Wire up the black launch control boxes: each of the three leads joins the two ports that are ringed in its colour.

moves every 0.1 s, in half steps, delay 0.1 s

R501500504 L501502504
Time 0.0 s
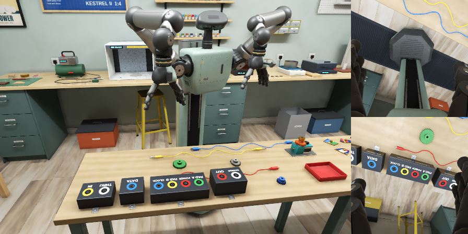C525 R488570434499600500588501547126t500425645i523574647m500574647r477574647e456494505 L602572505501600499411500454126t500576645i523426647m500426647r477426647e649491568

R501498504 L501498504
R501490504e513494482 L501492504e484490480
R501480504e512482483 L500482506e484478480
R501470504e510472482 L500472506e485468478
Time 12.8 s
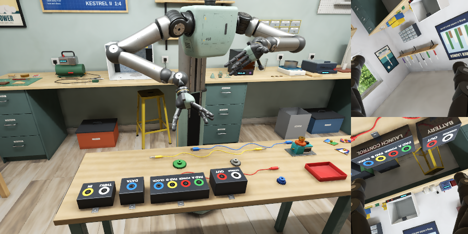C525 R515601448518569430597475500126t500426645i523602629m500572647r477602629e424534518 L576535465454519413568445452126t500574645i523397629m500429647r477399631e679529568

R503514506504514499500t500511500m500490500 L520536501518478519500t500489500m500510500
R503518506506518497500t500509500m500490500 L523540501521474522500t500490500m500510500
R503520506507520496500t500508500m500490500 L524540499522472521500t500492500m500510500
R504518504507518496500t500506499m500489499 L524538499519474520500t500494500m500511500
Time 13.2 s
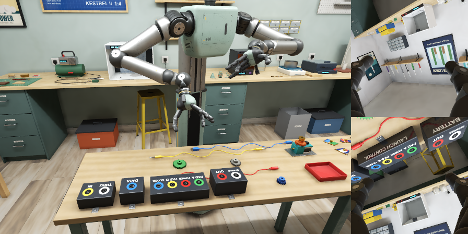C525 R515604448511572431595473487103t500438646i523602629m500559647r477602629e426540519 L581543464466526410583463458103t500562646i523397629m500441647r477399631e677533568

R503518506506518495500t500506499m500489499e527558532 L524540502519474520500t500494500m500511500
R504518507507520493500t500506499m500489499e531566539 L523542504519472520500t500494499m500511498
R504520507509518492500t500507500m500489495e541576549 L523544504519472520500t500493499m500511494
R504520507507518490500t500508500m500489490e548580560 L524542505516472520500t500492499m500511489
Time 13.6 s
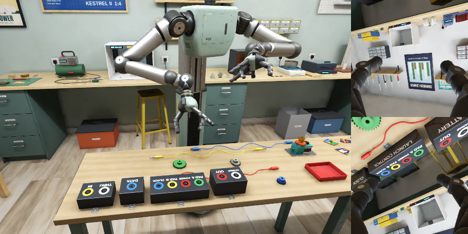C525 R515606447505576435591470472083t500445645i523602629m500546646r477602629e430549523 L586551463480535408594481472082t500555645i523397629m500455646r477399631e675537567

R504518510506518492500t500509500m500489487e555578561 L524544508516470520500t500492500m500511487
R507516510507518493500t500509497m500490489e560576556 L524544508516470520500t500491496m500510489
R507516510507518493500t500509493m500490493e565572552 L524546508515470519500t500491493m500510494
R509516513507518490500t500509490m500490497e565566549 L524546508515470519500t500491490m500510497
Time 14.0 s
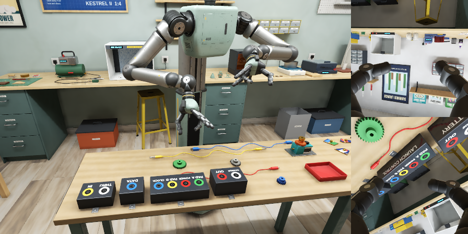C525 R515610448501579439584466458059t500454644i523602629m500531632r477602629e438561533 L591560464494544410600499493059t500546644i523397629m500469632r477399631e671543567

R511516514509518492500t500509488m500494499e566560545 L525546509515470519500t500491488m500506499
R511516514509518492500t500510489m500495500e567554539 L525546512515468519500t500490490m500505500
R509516516507518493500t500510493m500496500e561546533 L526546514515468519500t500490493m500504500
R511516517507518493500t500508497e560542529 L525548515515468519500t500492497
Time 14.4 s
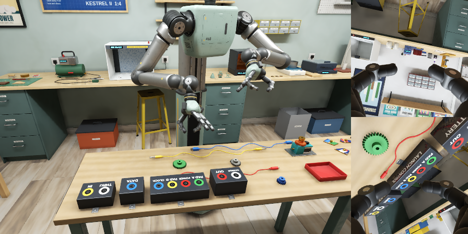C525 R516613450499583444575464445039t500467631i523602629m500523631r477602629e447570541 L597569465507554416598513516038t500533631i523397629m500477630r477399631e665554569

R512514519507518493500t500507500 L526548516514468517500t500493499
R514514520509518495500t500506500 L526546516514468517500t500494500
R515514522509518495500t500503500m500499499 L528548515514468517500t500497500m500501499
R516514523509518495500t500505498i500497503m500493497r500497503 L528548518514468517500t500495499i500502502m500507497r500500499
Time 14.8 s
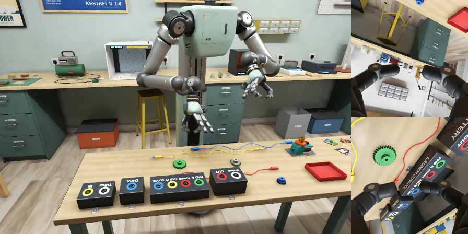C525 R518616454496587451565465433028t500475629i523602629m500521630r477602629e454575545 L602580468518564426588523541028t500525629i523397629m500479630r477399631e653567575

R516516526510518496500t500501500i500500499m500499500r500500499 L529546519515466516500t500499500i500500499m500500501r500498498
R518516527510518496500t500501500i500500499m500498500r500500499 L528548521514466515500t500499500i500500499m500502500r500498498
R518516527510518496500t500501501m500503502 L526550522512468516500t500499501m500497502r500497498
R519516529510518496500i500504496r500504496 L529550522512468516500i500496496
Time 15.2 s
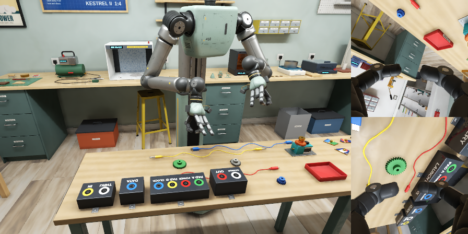C525 R521619459493590458554468422024t500477629i523599632m500518630r477599632e459578546 L609590472526574438572527564024t500523629i523401632m500482630r477401632e645574579

R520516533511518498500i500504496r500504496 L530550524515466516500i500496496r500497497
R520514533510518499500i500504496r500504496 L530550526514466515500i500496496
R520516533510518499500 L529552528514466515500
R520518533511518500500e544518503 L532554528514466515500
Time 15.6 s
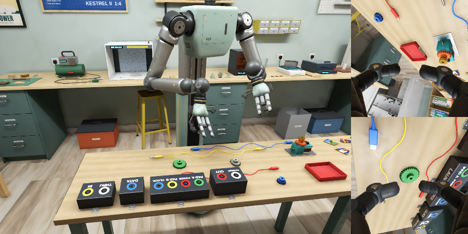C525 R525622465490594466542474413025t500477629i523599633m500520631r477599633e464580546 L615601477530583454551527582024t500522629i523401632m500480631r477398630e638579583

R523518536511518500500e548518504 L530554526514468515500
R523518536511518500500i500504496r500504496e542514501 L530556529514468515500i500496496
R523520536513518502500e540512498 L530556532514466515500
R523522539511518503500e540512498 L531560534515466513500
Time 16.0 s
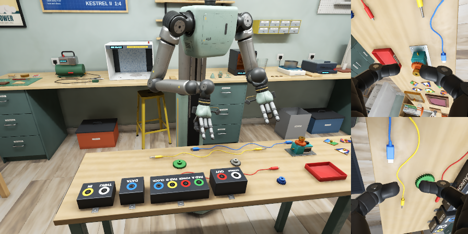C525 R529627473486596477530482406025t500478629i523598633m500520631r477598633e469583546 L621613483530591471525522594024t500522629i523402633m500480631r477398629e631582586

R523526539511516503500e538512500 L531562534515468513500i500496496
R522530535511514503500i500504496r500504496 L534568534515468513500
R519530532511512503500 L533570535515468513500
R513524523507508502500 L525562529510474510500
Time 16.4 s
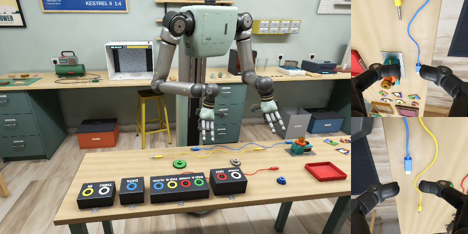C525 R533632480482597487519491402025t500478629i523598633m500520631r477598633e474584546 L628627490525596489499512599024t500522629i523402633m500480631r477398629e624584588

R508518512503504500500r500506494 L515552522507484507500i500496496
R501510504i500504496 L509530513503492503500
R500504503
Rr500504496
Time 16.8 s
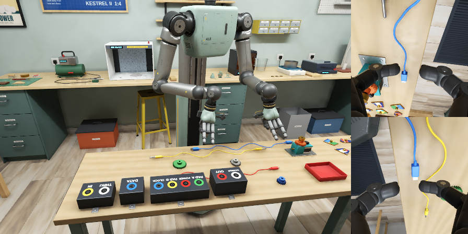C525 R535636482481598490516493401025t500478629i523598633m500520631r477599632e476585546 L631636493521598496488507599024t500522629i523402633m500480631r477398629e621585589

L500502503500500500500i500494494
Ri500504496
R501502501 Li500496496
R494514497499502501500 L501500501i500496496
R488530493r500504496
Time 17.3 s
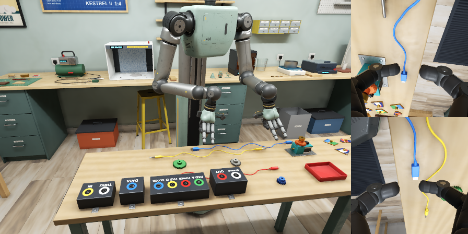C525 R535636482481598490516493402025t500478629i523597634m500520631r477599633e476585547 L631636493521598496488507599024t500522629i523401632m500480631r477398629e621585589

R479550487500502500500 Li500496496
R475562482500504500500i500504497
R476564484500504500500
R479556487500504500500r500504496
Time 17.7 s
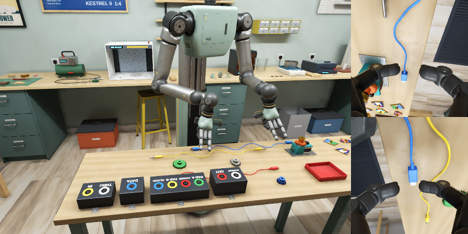C525 R530645479480598491514494401025t500478629i523597634m500520631r477598633e475584546 L631636493522598496488507599024t500522629i523402633m500480631r477398629e621585589

R488546493i500504496 Li500496496
R496534498
R499526501i500504497
R500520503i500503498r500504496
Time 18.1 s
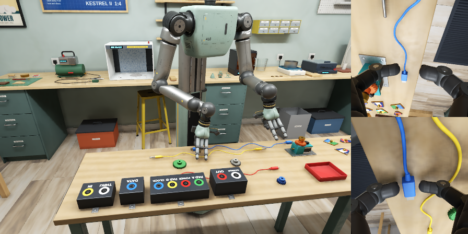C525 R527656476480598492512494401025t500478629i523599632m500520631r477598633e475585545 L631636493521598496488507599024t500522629i523402633m500480631r477398629e621585589

R501516501i500503497 Li500496496
hold
Rt500500503
Rt500500503r500504496
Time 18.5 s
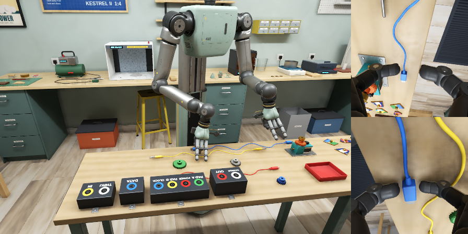C525 R527657476480598492512494401024t500478627i523601631m500520630r477598633e476585545 L631635494522598496488507599024t500522629i523402633m500480631r477398629e621585589

R501512501m500499501r500505496 Li500496496
R503506503t500504502m500496501
R504502502
Rm500495500
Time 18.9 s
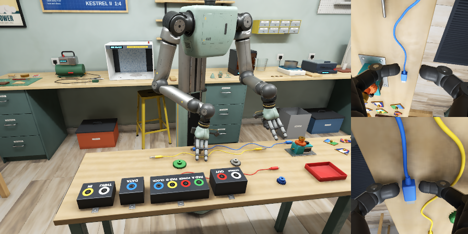C525 R527657476481598492512494401023t500478627i523601631m500519630r477600632e476585546 L631636493522598496488507599024t500522629i523403634m500480631r477398629e621585588

R503506503t500503501m500495500
Rm500495500 Li500496496
Rt500502501m500498500
Rt500499501i500502498m500498499
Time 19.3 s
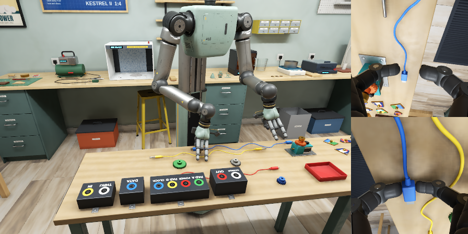C525 R528657476480598492512494401014t500482628i523600631m500514631r477602630e476585545 L631635493522598496488507599024t500522629i523403634m500480631r477398629e621585589

R501506501t500501499i500499501m500495497r500498502
Ri500495504m500494497r500494505 Li500496497
Rt500503500i500493506r500492507
R500500503i500492506r500492506
R500494503i500493505m500495498r500493505 Li500496496
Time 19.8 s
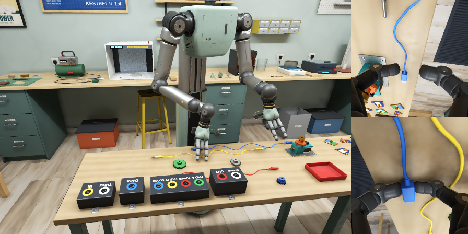C525 R528657476480598491512493401013t500482627i523599632m500513630r477597634e475585545 L631636493522598496488507599024t500522629i523402633m500480631r477398629e621585589

R500488503i500494505m500494498
R500482503t500504499i500493505r500499501 Li500496497
R500472503t500503499i500493504m500496499r500502498 Li500498498
R503466503t500502499i500497502m500497499r500505496 Li500496496
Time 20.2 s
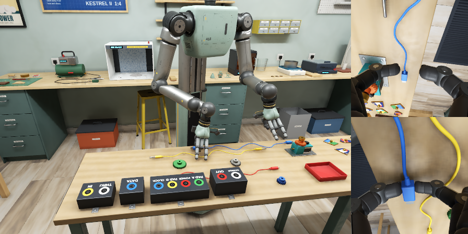C525 R528654476480598491512494401013t500482628i523593637m500513630r477587641e475584546 L631636493522598496488507599024t500522629i523401632m500480631r477398629e621585589

R503464503i500499500r500506496 Li500498498
R501464501r500501499
R499478501r500499500
R500494503i500501499r500501499
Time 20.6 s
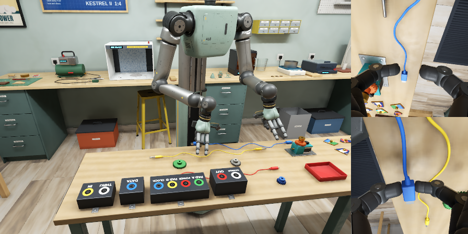C525 R528646476480598491512494401013t500482628i523589639m500513631r477592637e475585547 L631636493522598496488507599024t500522629i523397629m500480631r477398629e621585589

Rr500500499
hold
hold
hold
R480500499t500504498i500502499m500493496r500501500
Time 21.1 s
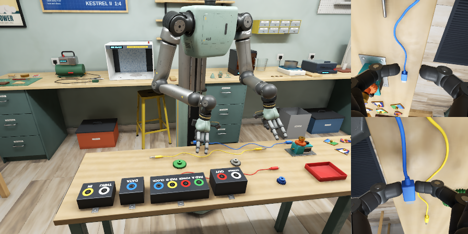C525 R528645476480598491512494401013t500482628i523590639m500513631r477590638e475585547 L631636493522598496488507599024t500522629i523397629m500480631r477398629e621585589

R459500497t500507496i500499501m500488493r500499501
R442502497t500509495i500495503m500485491r500496503
R432502495i500493504r500494504
R429502495t500509496i500493504r500493504
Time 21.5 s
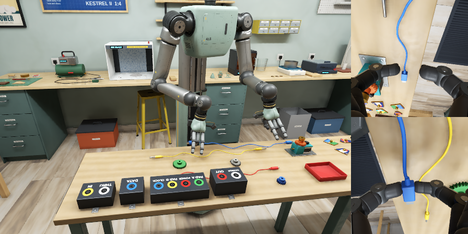C525 R520645475480598491512494401012t500483628i523589639m500512630r477590639e473584551 L631636493521598496488507599024t500522629i523397629m500480631r477398629e621585589

R429502495i500493504r500493504
R431502494i500494503r500493503
R432502495
R439502497
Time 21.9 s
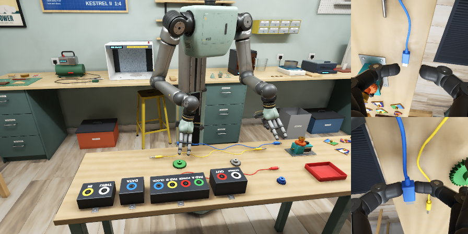C525 R504645473480598491512494401011t500483628i523581644m500512630r477582643e472582559 L631636493522598496488507599024t500522629i523397629m500480631r477398629e621585589

R452500496
R475500499i500499501m500485492r500499501
hold
R500502503
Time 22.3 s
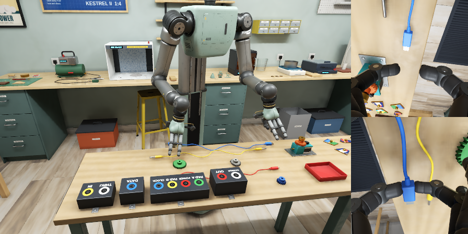C525 R494645472480598491512494401011t500483628i523579645m500512630r477579644e473582564 L631636493522598496488507599024t500522629i523397629m500480631r477398629e621585589

hold
hold
hold
L490516498497498500500
L480530494496498498500
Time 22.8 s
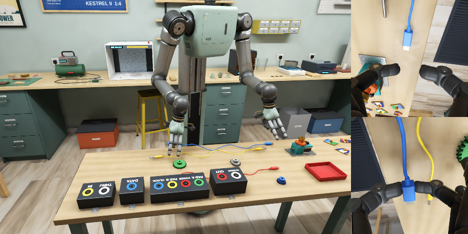C525 R494645472480598491512493401011t500483628i523578645m500512631r477578645e473582564 L631636493522598496488507599024t500522629i523397629m500480631r477398629e621585589

L476536492499500499500
L480534491503502500500
L489522497
L496510501
